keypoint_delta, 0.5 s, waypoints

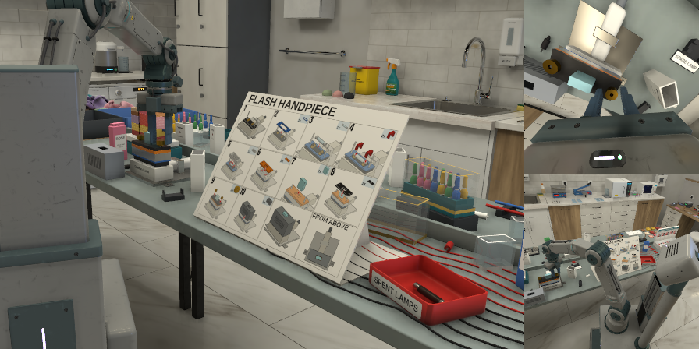R -259 266 1360, 0 100 -1, 95 0 -30, 32. Base. Camera 384, 1 25 97, 100 -2 0

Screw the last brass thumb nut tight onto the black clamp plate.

R500501500516499439484500561 B500500500
